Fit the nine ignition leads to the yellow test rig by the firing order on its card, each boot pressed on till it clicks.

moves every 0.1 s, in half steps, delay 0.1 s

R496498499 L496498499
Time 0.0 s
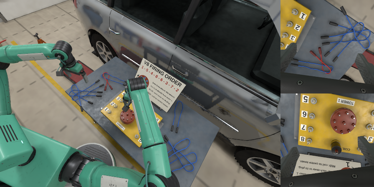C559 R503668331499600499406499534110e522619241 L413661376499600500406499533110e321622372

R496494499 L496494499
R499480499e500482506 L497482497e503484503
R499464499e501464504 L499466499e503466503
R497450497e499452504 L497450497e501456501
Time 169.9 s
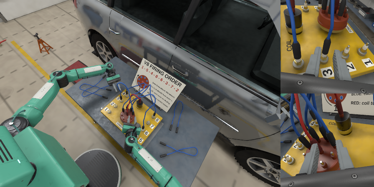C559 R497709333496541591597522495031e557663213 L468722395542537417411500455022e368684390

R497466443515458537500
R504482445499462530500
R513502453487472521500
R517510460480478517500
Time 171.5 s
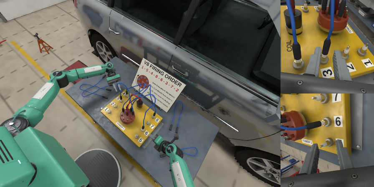C559 R533720302458576550559564451031e552633192 L468722395542537417411500455022e368684390

R558516486461544512500e505500527
R552518488462546513500e508512525
R548520489463548512500e509522521
R545520491463548512500e511528522
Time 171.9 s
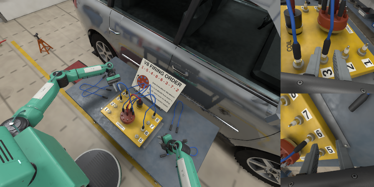C559 R546725299465586537533548419031e552634196 L468722395542537417411500455022e368684390

R540524492465548514500e512534524
R535528495466548515500e513542528
R527534495467550514500e513546531
R519546498469548515500e511552529
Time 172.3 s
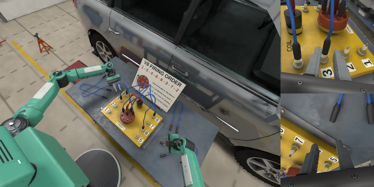C559 R555730298467591526497526404031e555641200 L468722395542537417411500455022e368684390

R510554500470546517500e511560532
R502556499477534513500e509556529
R497548500485522507500e505538525
R496530498494510502500 L497498497
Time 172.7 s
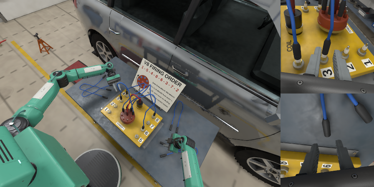C559 R558741298464592517465503406031e557652205 L468722395542537417411500455022e368684390

hold
R496498498500500500500
hold
hold
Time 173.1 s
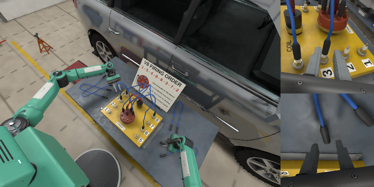C559 R558745298463592516461500408031e557654206 L468722395542537417411500455022e368684390

hold
L497498500
R498498501 L496498501
hold
hold
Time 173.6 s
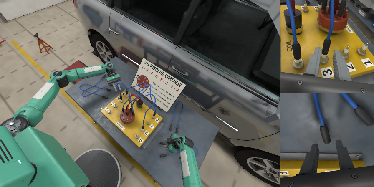C559 R558745298463592516461500408031e557654206 L468722395542537417411500455022e368684390

hold
R497502500498500494500
R497510500495500488500
R496528501495500488500
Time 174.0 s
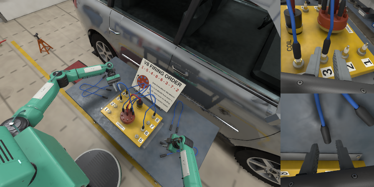C559 R558745298464592515461500408031e557654207 L468722395542537417411500455022e368684390

R493544501
R494544499
R497530500500500497500
R499516498
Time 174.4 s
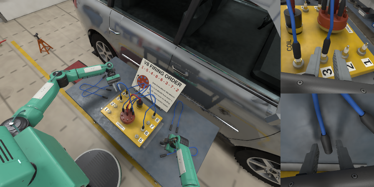C559 R557753298469594513461500408031e557656210 L467722395542537417411500455022e368684390

R497504500502502499468
hold
R498502501500500500500
hold
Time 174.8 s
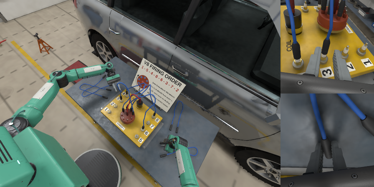C559 R557755298470594514460501408015e557656211 L467722395542537417411500455022e368684390

R500500500 L497498500
R500490500 L482492500
R499476498502498499500 L464486494
R502448496499492496500 L447480474e437484503
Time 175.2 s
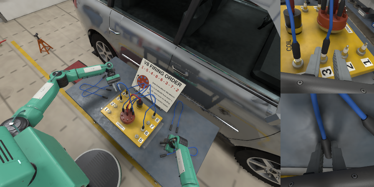C559 R557755298470594513461500408015e557656211 L466722395542537417411500455022e366683390

R507424489498484491500 L439478452
R517406480496470485500 L441476438
R530396470495460481500e496470480 L450480427500500500524
R543392464495454475500e494468471 L462482420
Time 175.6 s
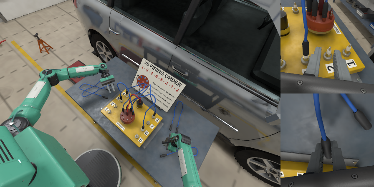C559 R559741296474596508472501404015e557650207 L455718387542537417411500455022e350680390

R554392458499450470500e491460464 L471482415
R561390452503446469500 L480482413
R566388448506446469500 L487482412
R569388448509448470500 L496482410499496498500
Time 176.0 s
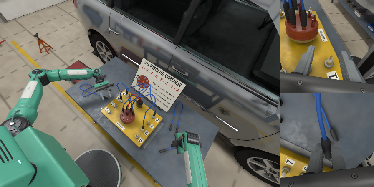C559 R568721289490599502503502400015e555642197 L449715372542537417411500455046e337678388

R569390451510448471500 L503482412497490500500e476494494
R562390456514448473500 L511482413494486499500e483494496
R556388461515448474500 L517482414492486496500
R545388470516448476500 L524482416488484495500
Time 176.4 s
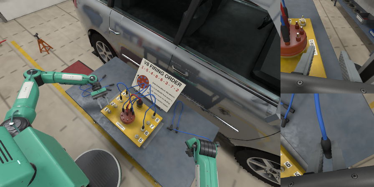C559 R583697279509599508542504409015e551640182 L449711353546536419413500451046e331677387

R536388478518448478500 L529480419485482494500
R523388487519446479500e486496467 L532480419481480492500
R512386493520446481500e488492476 L536480421478480492500
R503386500522448482500e491490486 L540480423477480491500
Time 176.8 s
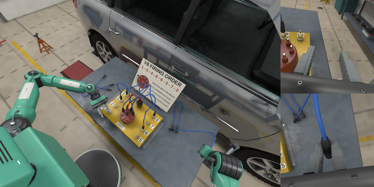C559 R592674273519595527574504433015e547641173 L454708335557527422420497440046e331681386

R494386505521446485500 L545480426477478488500
R484388506523446487500 L549480428479476487500
R473390505524446488500 L552482431481476490500
R461404503524448491500 L555482434485476491500
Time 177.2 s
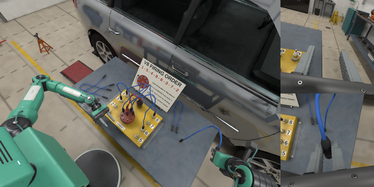C559 R592647274513586550596502472015e546639170 L465703317571508430431491428046e338692385

R456422503522446492500 L557484437490476490500
R453450503525446495500 L558486439495478494500
R447468502524446498500 L562486441499478498500e609504506
R448482499524446501500 L566488445503478503500e625474510
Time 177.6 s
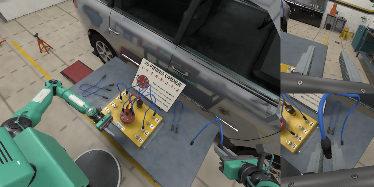C559 R584631275494575565599498511015e546639170 L478700303582498443443488418046e354701384

R446486498524446504500 L568492447509478508500e637454509
R448490496522454505500 L569490451513476513500
R449490498518464506500 L570494453517476517500
R451492497509476505500 L571496457519476520500
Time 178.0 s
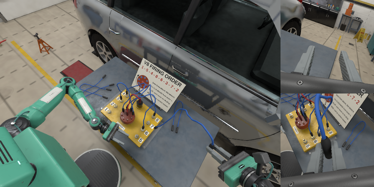C559 R575628275470565570590495543015e546642170 L491698293589503455456490411046e383692385

R451492497505486503500 L572496461519476523500
R456492497 L574494467516474523500
R462494498 L571494470512472521500
R470494499 L553494479507474515500
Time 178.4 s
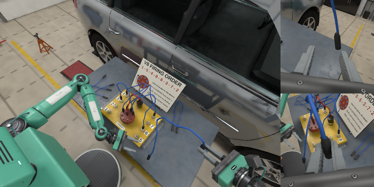C559 R565627274457559569582494556015e546644168 L509698283594524475475498403046e414674377

R479496499 L534494490504478507500
L513496500501486502500
hold
R496496501
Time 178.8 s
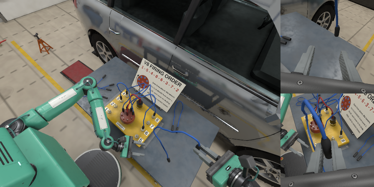C559 R561627274457559569583494556015e545644167 L518697280595531491491500400046e427669368

L497498500
hold
hold
hold
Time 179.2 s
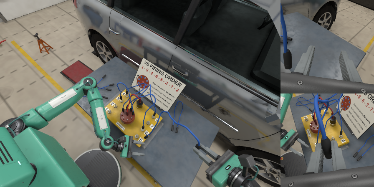C559 R561627274457559569583494556015e545644167 L518697280595531491491500400046e427669368

R494496499
hold
hold
hold
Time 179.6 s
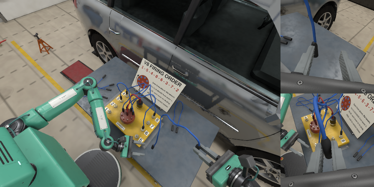C559 R561627274457559569583494556015e545644167 L518697280595531491491500400046e427669368

hold
hold
hold
hold
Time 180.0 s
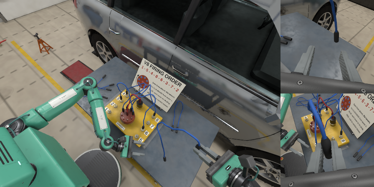C559 R561627274457559569583494556015e545644167 L518697280595531491491500400046e427669368

hold
hold
hold
hold
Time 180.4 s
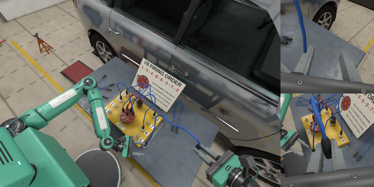C559 R561627274457559569583494556015e545644167 L518697280595531491491500400046e427669368

hold
hold
hold
hold
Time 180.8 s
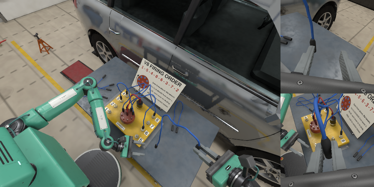C559 R561627274457559569583494556015e545644167 L518697280595531491491500400046e427669368

hold
hold
hold
hold
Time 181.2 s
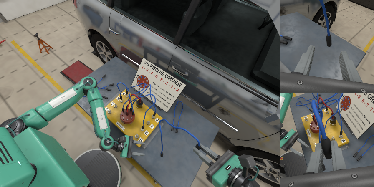C559 R561627274457559569583494556015e545644167 L518697280595531491491500400046e427669368

hold
hold
hold
hold
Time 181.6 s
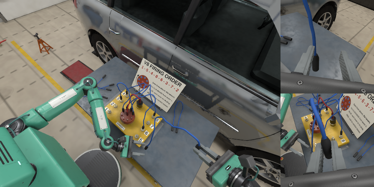C559 R561627274457559569583494556015e545644167 L518697280595531491491500400046e427669368

hold
hold
hold
hold
